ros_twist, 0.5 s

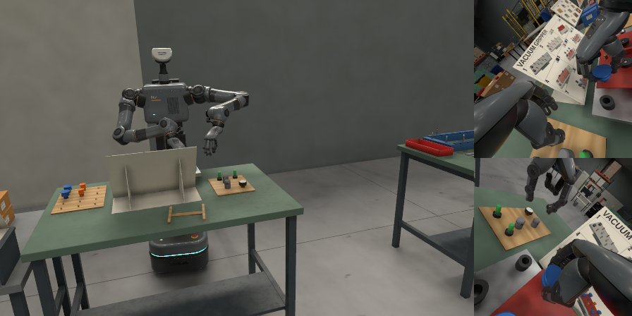R 562 90 126, 0 0 -100, 87 49 0, 33, tips 17 21 124, 26 70 125, 6 71 124, -14 42 56. L 602 252 183, 1 0 -100, -82 58 -1, 38, tips 17 -20 124, 26 -74 125, 6 -74 125, -13 -41 66. Base. Camera 2417 167 692, -95 12 -29, 13 99 -4

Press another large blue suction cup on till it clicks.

right_twist: {linear: {x: 0.001, y: 0.000, z: -0.019}, angular: {x: 0.00, y: 0.00, z: 0.00}}
right_gripper: {position: 0.018}
right_thumb: {thumb_x: 0.000, thumb_y: 0.000, thumb_z: 0.000}
right_index: {index_x: 0.000, index_y: 0.000, index_z: 0.000}
right_middle: {middle_x: 0.000, middle_y: 0.000, middle_z: 0.000}
right_ring: {ring_x: 0.000, ring_y: 0.000, ring_z: 0.000}
left_twist: {linear: {x: 0.000, y: 0.000, z: 0.000}, angular: {x: 0.00, y: 0.00, z: 0.00}}
left_gripper: {position: 0.038}
left_thumb: {thumb_x: 0.000, thumb_y: 0.000, thumb_z: 0.000}
left_index: {index_x: 0.000, index_y: 0.000, index_z: 0.000}
left_middle: {middle_x: 0.000, middle_y: 0.000, middle_z: 0.000}
left_ring: {ring_x: 0.000, ring_y: 0.000, ring_z: 0.000}
cmd_vel: {linear: {x: 0.000, y: 0.000}, angular: {z: 0.000}}
